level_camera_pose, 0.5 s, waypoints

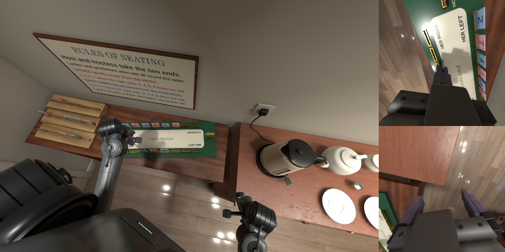R 221 737 -92, 0 100 0, 23 0 -97, 94. L -301 740 204, 0 100 0, 46 -1 89, 2. Base. Camera 1674, 0 93 37, 100 0 0
R555684227500600500523500403094 L425685301500600500546499589002 B500500500

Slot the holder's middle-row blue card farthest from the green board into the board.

L413691297500600500518500598000
